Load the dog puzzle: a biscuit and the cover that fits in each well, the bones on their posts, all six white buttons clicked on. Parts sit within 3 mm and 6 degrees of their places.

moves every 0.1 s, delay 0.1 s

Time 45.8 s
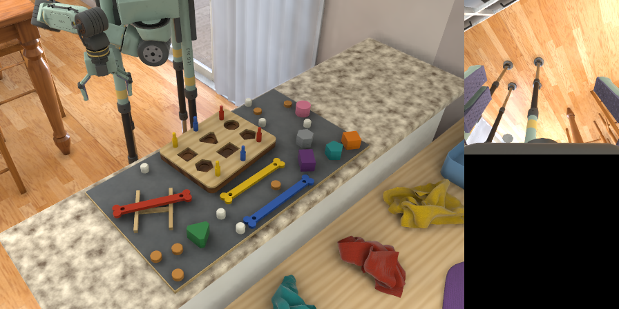C542 R402705542500600500404500470120e344670606

hold
B504499500
B514497500
B527493500
B540490500
B551487500
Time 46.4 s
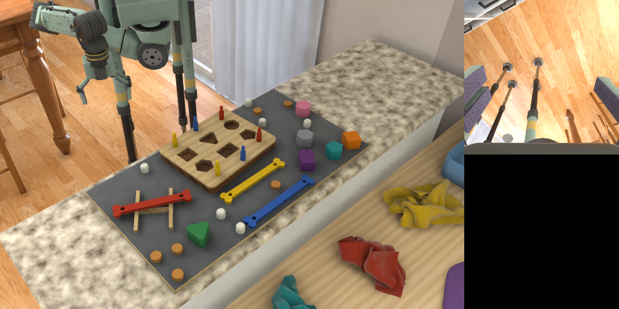C542 R402704532500600499404500470120e344670596

B557486499
B559485499
B560485500
B556486500
B548489500
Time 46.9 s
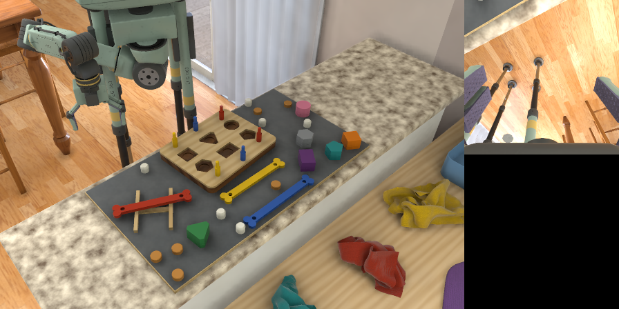C542 R404705499500600500404500470120e346670564

B539491500
B525494500
B512497500
hold
hold
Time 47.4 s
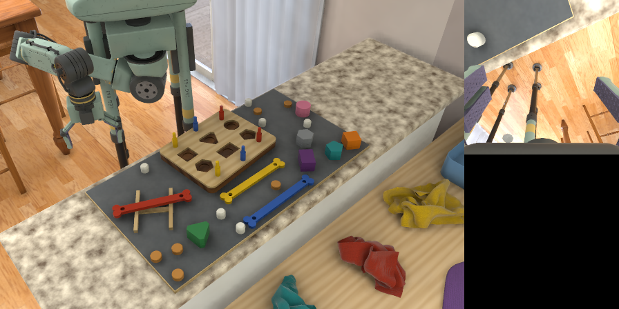C542 R405705487500600500404500471120e347670551

hold
hold
hold
R512503482500500500460
R523506463500500500460
R529509454500500500460e516488451
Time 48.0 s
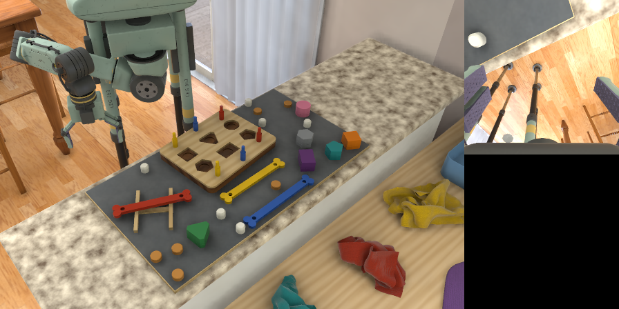C542 R406705485500600500404500471120e348669549

R529508455500500500460e517498447
R529507455499499500460e517509444
R528509455499499500460e520508449
R528509455499500500460e524502455
R529508454499500500460e528500456
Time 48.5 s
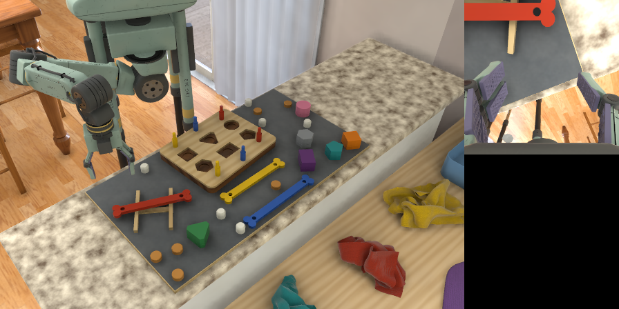C542 R423710459499600501405500470078e360669516

R529508454499500500466e529501459
R529508454e531503461
R529508455e533505463
R529508455e536505465
R528508455499499500500e538505467
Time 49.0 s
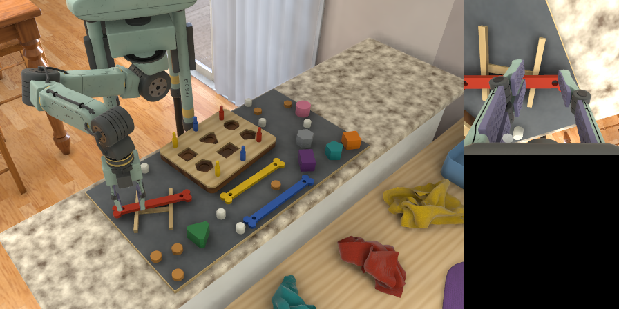C542 R439714436499600501405500470039e378670496

R529509454e541506468
R529509454e544508470
R526508458e543509474
R516505474e527507485
R506502490e509501496
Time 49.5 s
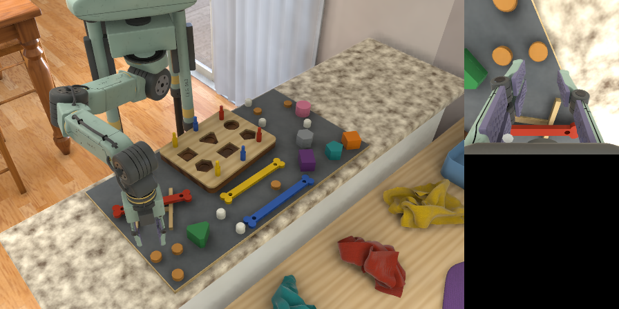C542 R453717415499600501405500469039e397674483

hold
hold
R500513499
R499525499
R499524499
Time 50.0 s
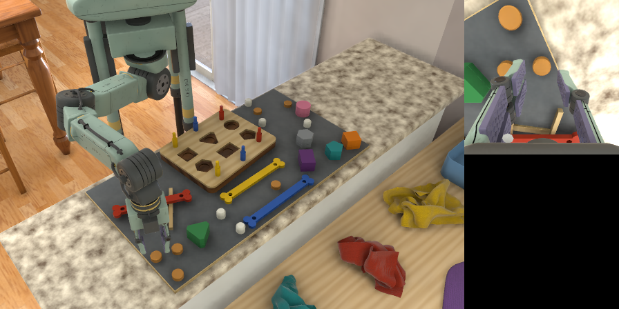C542 R454721412499600500405499469039e399677482

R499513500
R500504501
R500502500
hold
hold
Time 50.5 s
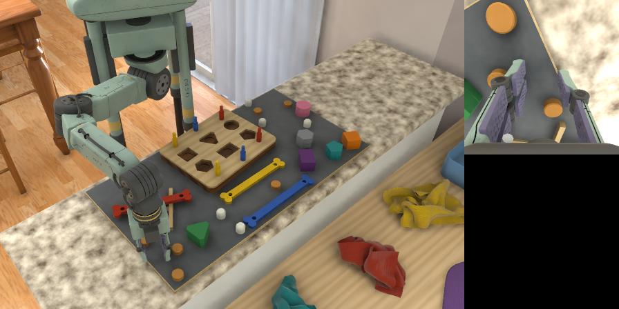C542 R454726412499600500405499469039e398679482

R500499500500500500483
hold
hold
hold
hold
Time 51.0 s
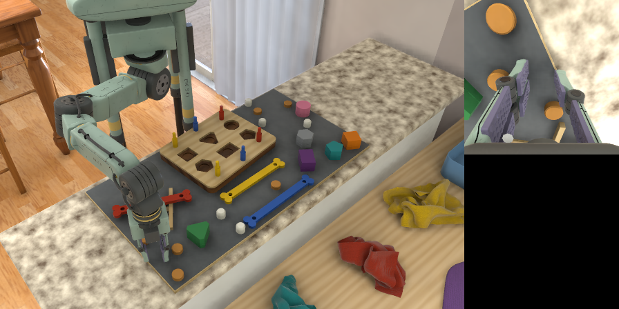C542 R454726412499600500405499469027e398679481

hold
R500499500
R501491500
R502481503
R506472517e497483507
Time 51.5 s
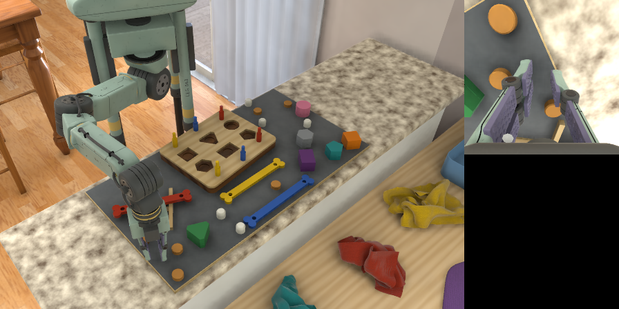C542 R454723412500600500405500469022e398677482

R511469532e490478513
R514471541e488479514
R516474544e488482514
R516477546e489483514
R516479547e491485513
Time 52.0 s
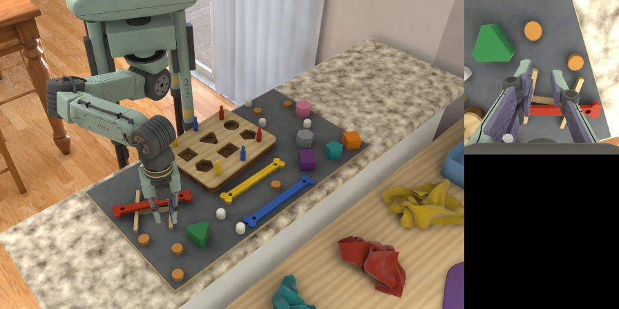C542 R461708433499600499405499469022e392666489

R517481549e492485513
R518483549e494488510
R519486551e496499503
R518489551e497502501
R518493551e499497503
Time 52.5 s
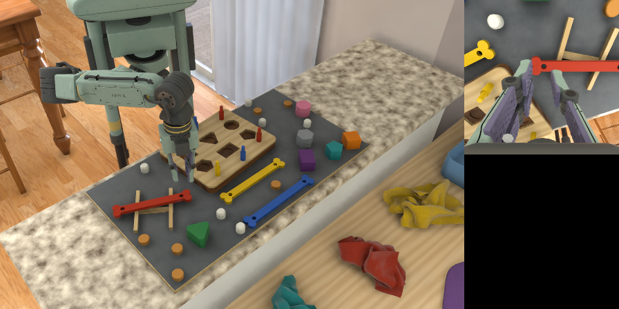C542 R469700457499600499405499469022e390662493

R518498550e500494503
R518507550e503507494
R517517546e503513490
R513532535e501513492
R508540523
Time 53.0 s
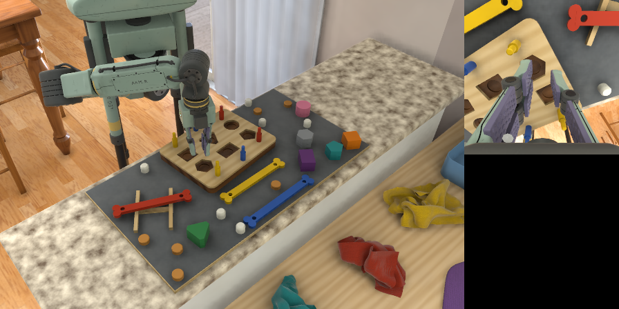C542 R477704482499600499405499469022e390663492

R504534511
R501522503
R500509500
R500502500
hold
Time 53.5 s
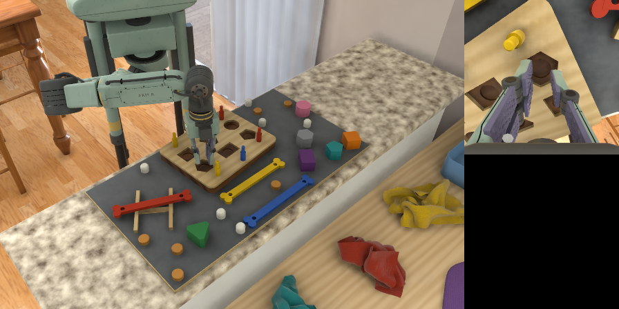C542 R479717486499600500405499469022e390668489

hold
R489501480500498500517
R477501460500497500500
R471502451500496500500e481515505
R471501452500496500500e485512505
R471501452500496500500e489511503
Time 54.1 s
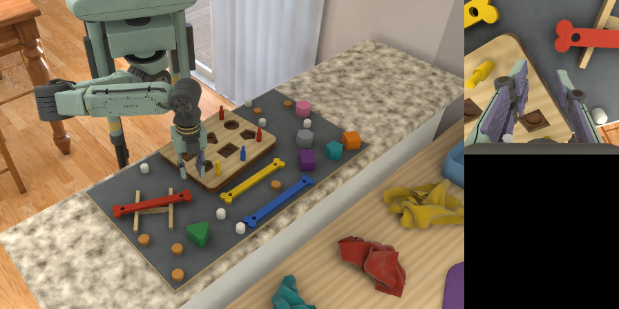C542 R470717471500600500407500464038e385673490

R472501451500496500500e492510501
R472501452499496500500e496508500
R472501452499496500500e498508499
R472501453499496501500e501506497
R472501452499496501500e505503495
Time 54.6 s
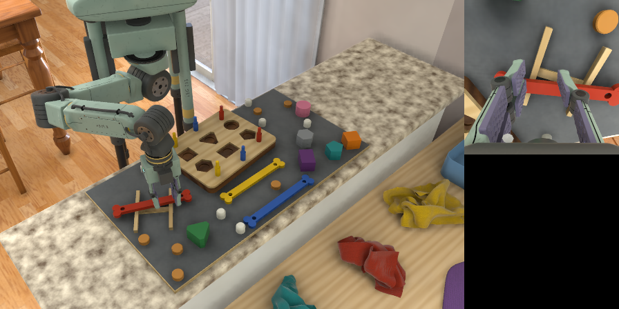C542 R454717443500600501410500457039e381679490

R472502451499496500500
R474501455499496500500
R484501472
R494500490
hold
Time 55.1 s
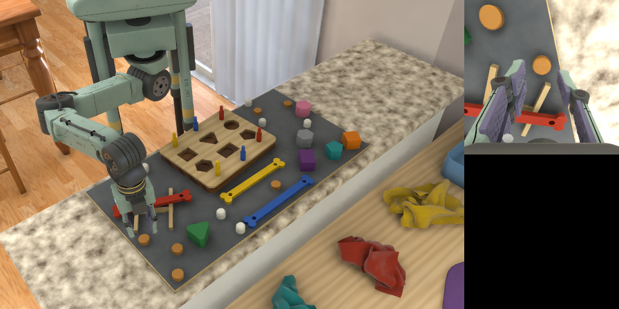C542 R444718425500600501412501453039e384681487

hold
hold
hold
R501512500
R502524500
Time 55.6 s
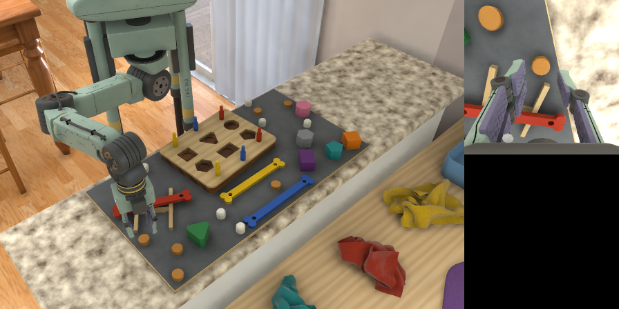C542 R445720425500600500412500453039e384682487

R501523500e496509500
R500513500
hold
R500502500
hold
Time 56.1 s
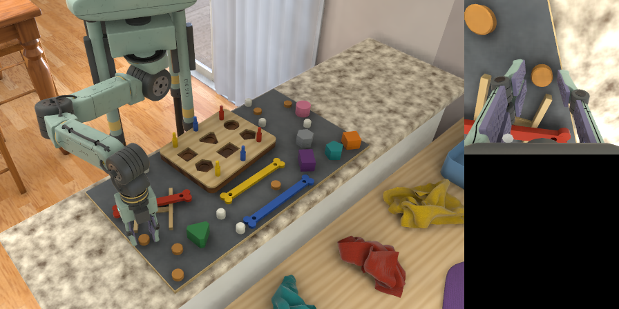C542 R445726425500600500412500453039e383685487

R500500500
hold
hold
R500500500500500500482
hold
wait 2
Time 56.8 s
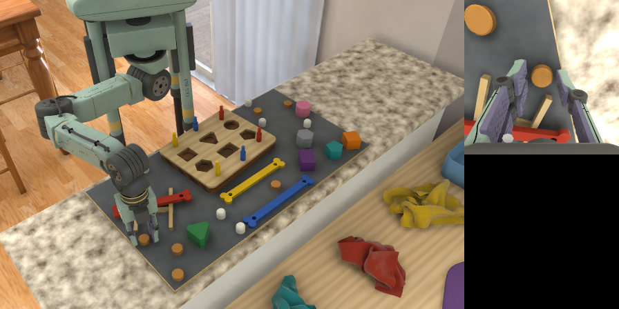C542 R445726425500600500412500453029e383685487

hold
hold
R500495500
R500486500
R504479510
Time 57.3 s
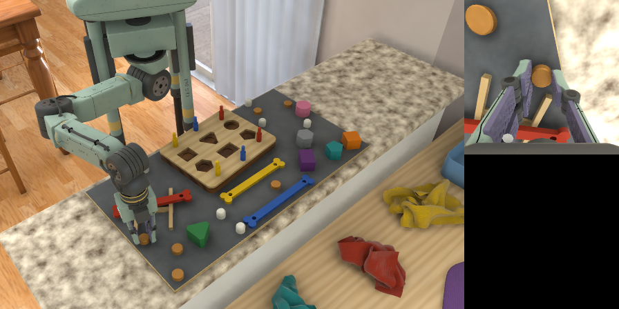C542 R445724425500600500412500453024e383684487

R511478527e495479510
R517483541e491473516
R519488546e490479515
R520492547e492487511
R520493547e494491509
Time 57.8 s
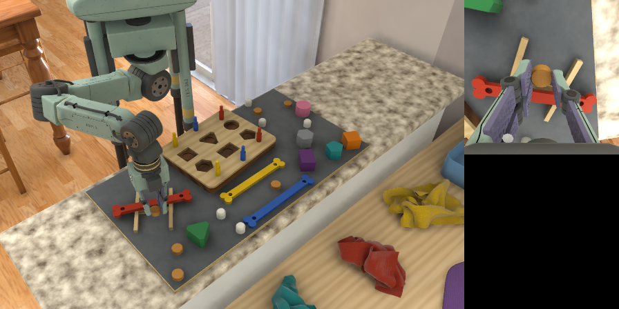C542 R452716442500600499412499453024e380675493

R520494549e495492508
R521494549e497494505
R521494549e501498500
R521495548
R521496549
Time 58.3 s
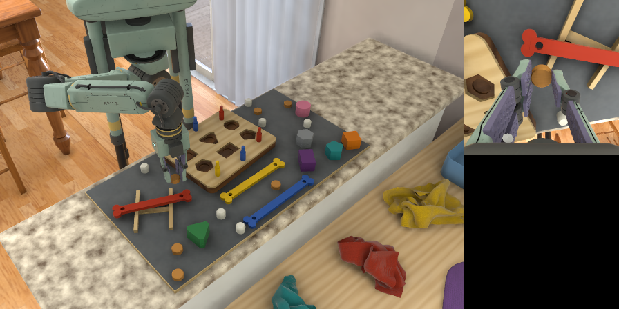C542 R463713470500600499412499453024e378670496

R521496550
R521497549e509486500
R521498549e512487498
R521498549e516492493
R521499549e521500485
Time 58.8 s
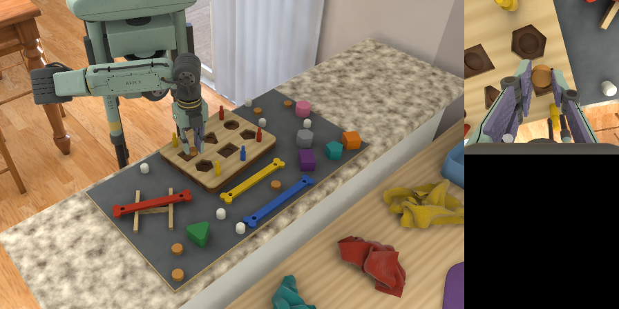C542 R472711494499600499412499453024e382665496

R521502549e526503481
R520507546e530506479
R515510536e527510480
R507512518e515510488
R502511505
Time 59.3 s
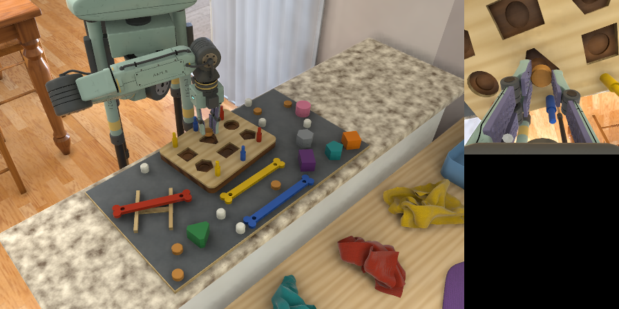C542 R481715517500600499412499453024e397667486

hold
hold
hold
R501506499
R501511499
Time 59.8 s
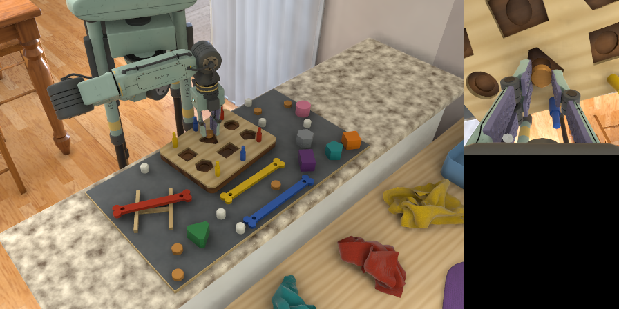C542 R481716517500600500412500453024e397668486

R501512499
R501509500
R500507500
R500504500
R500502500
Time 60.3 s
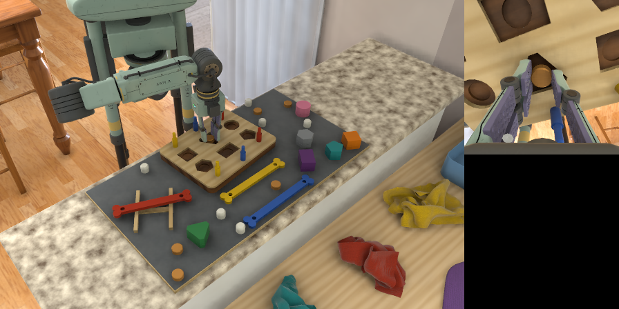C542 R481721516500600500412500453024e397670485

hold
hold
R500501500500500500516
hold
hold
hold
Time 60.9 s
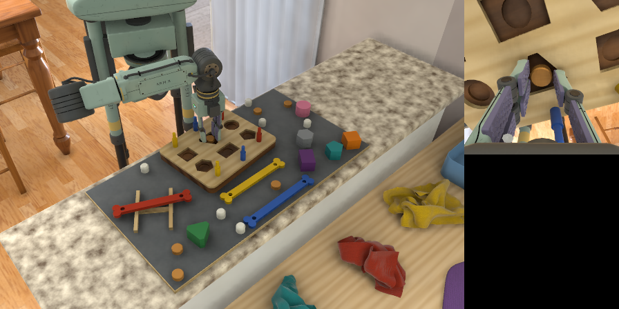C542 R481721516500600500412500453033e397670485

hold
hold
R500496499
R500485500
R507478508
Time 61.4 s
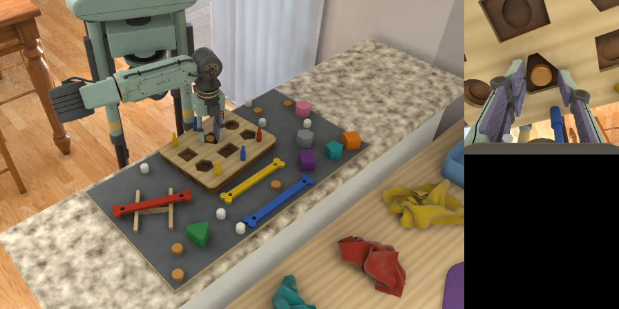C542 R481720516500600500412500453040e397670485

R521478523e536490491
R532483535e558495483
R537489540e568496485
R538494541e571498490
R538497542e570496497
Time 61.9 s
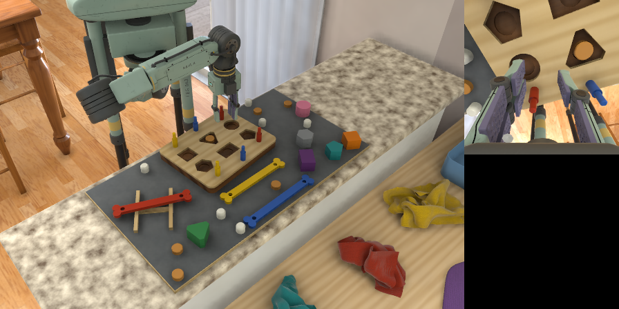C542 R495711531500600499412499453040e418665481

R538499542e569499502
R539500542e571505506
R538505541e568508511
R536511538e557502516
R527516529
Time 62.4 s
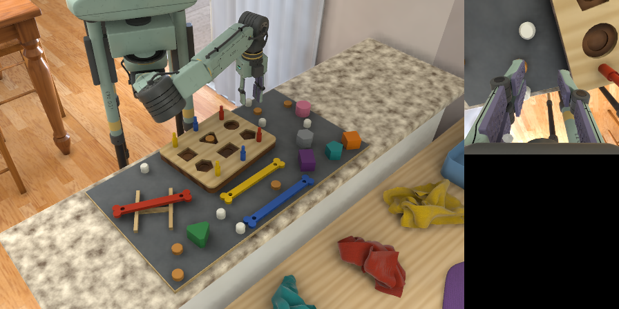C542 R516713556499600499412499453040e461665486

R513519514
R503517503
hold
R500502499
R500500499500500500500
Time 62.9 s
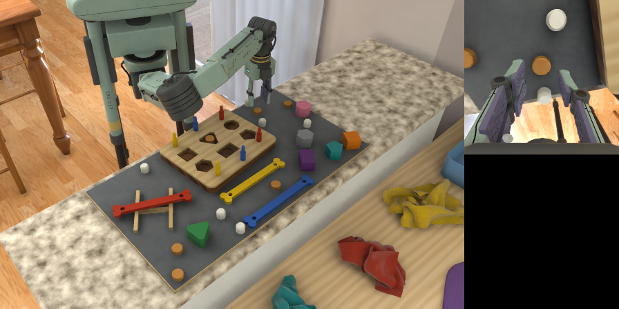C542 R519719559500600500412500453040e466667487

hold
R500507500
R501518500
R500522499
R500516499
R500508500
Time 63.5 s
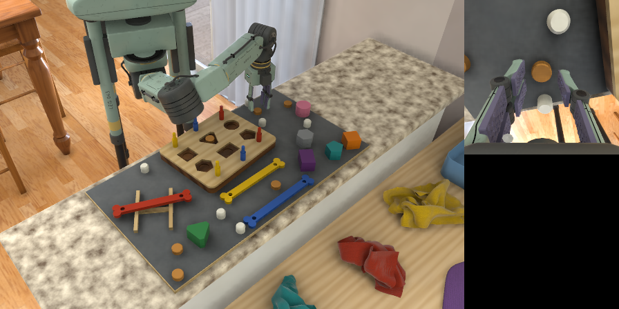C542 R519725559500600500412500453040e467669486

hold
hold
hold
R500500500500500500482
hold
hold
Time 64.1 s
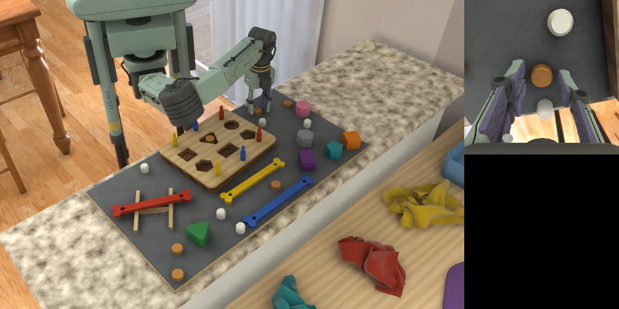C542 R519727559500600500412500453039e467670486

hold
hold
hold
R500491500
R500476500
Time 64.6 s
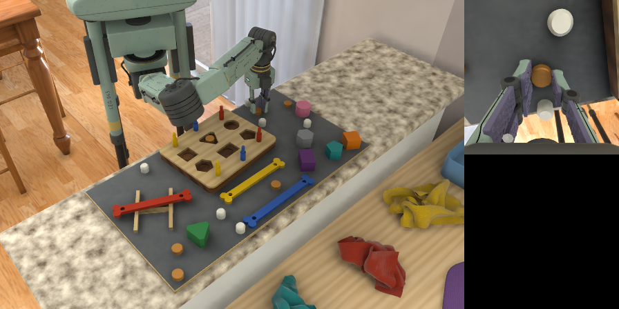C542 R519726559500600500412500453024e467670486

R493467492
R480468478
R470477465e454501484
R464484458
R463495458
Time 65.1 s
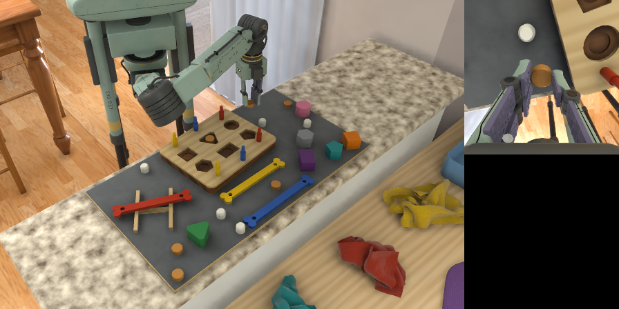C542 R509711546501600500412500453024e449669481

R464506459e445521485
R472512469e452512492
R486514484e470500499
R496512496e488495502
R500506500
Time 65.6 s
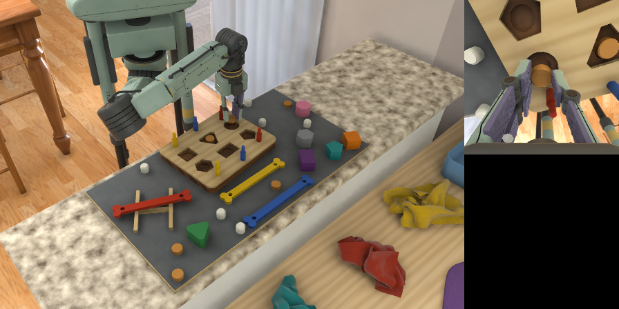C542 R498716533500600500412500453024e431674476

hold
hold
R500505500
R500510500
R500512500
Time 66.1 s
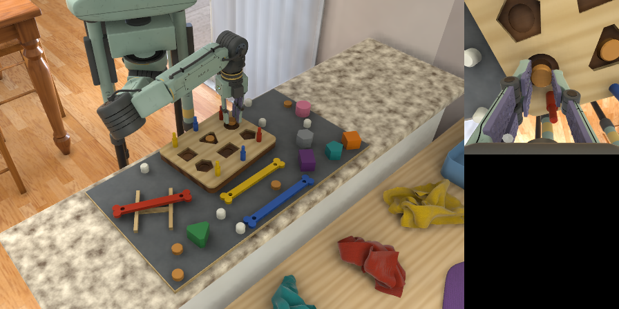C542 R498718534500600500412500453024e430674477

R500510500
R500506500
R500504500
hold
hold
R500502500500500500515
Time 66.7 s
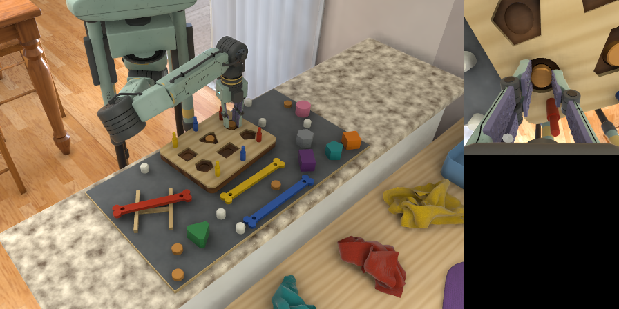C542 R498721534500600500412500453024e430676476

hold
hold
hold
hold
hold
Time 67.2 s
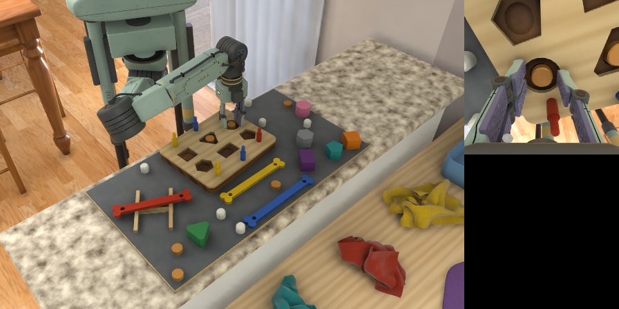C542 R498721534500600500412500453039e430676476

R500496500
R500486500
R508479506
R522479516
R533484524
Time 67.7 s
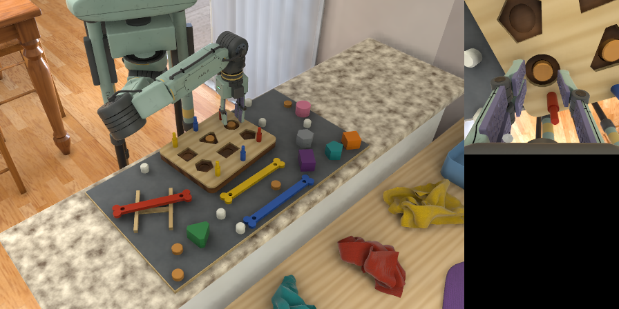C542 R500715535500600500412500453039e436671478

R537489527
R539493529e552491513
R539496529e554501513
R540498529
R539499528
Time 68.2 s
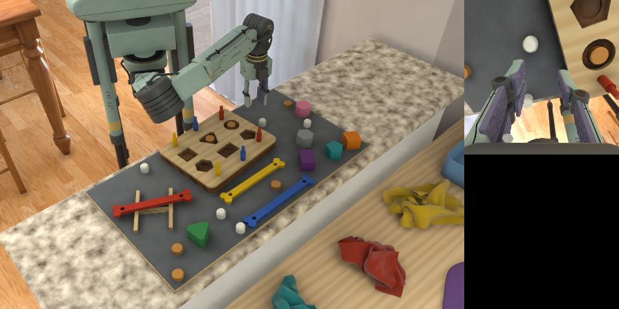C542 R518711549500600499412499453039e457666484

R540500529
R540502529e545505523
R539506529e546515522
R537511527
R527516520
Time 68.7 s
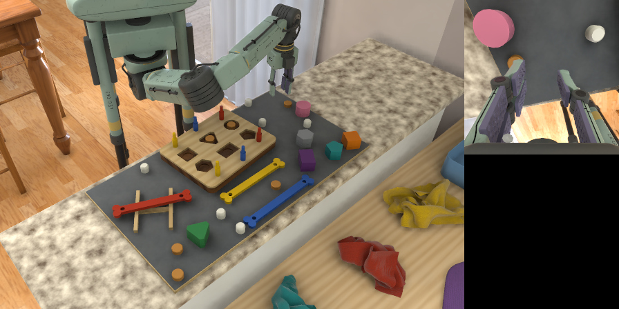C542 R538711565499600500412499453039e482667497

R513520510
R503517502
hold
R500501499
hold
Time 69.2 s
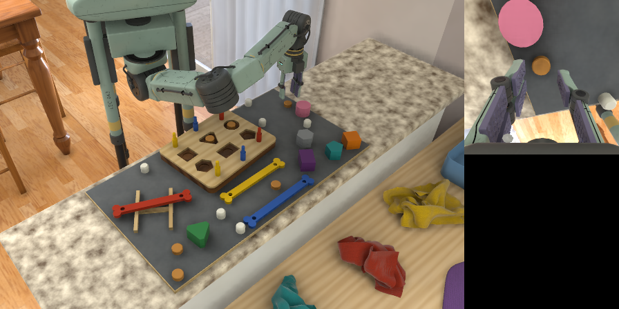C542 R545719570500600500412500453039e489671501

hold
R501513500
R501524499
R500522499
R500512500
